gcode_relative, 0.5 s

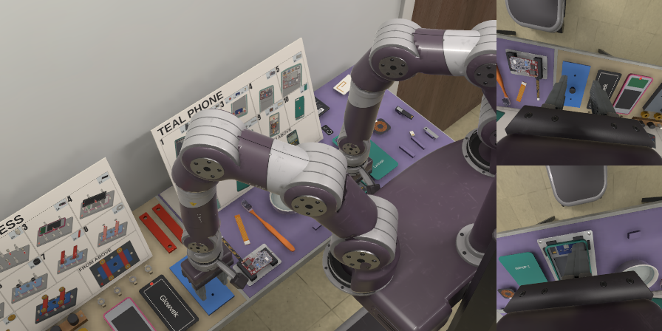R 290 -33 27, -1 0 -100, 0 100 0, 0. L 286 373 91, 1 0 -100, 0 100 0, 45. Base. Camera -296 679 1401, 48 -35 -81, -63 -77 -4

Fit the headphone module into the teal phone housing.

T1 G91 G1 X12.4 Y-64.9 Z23.8 A-0.2 B0.3 C-6.4 S14.7
T2 G91 G1 X0.3 Y-0.1 Z-0.1
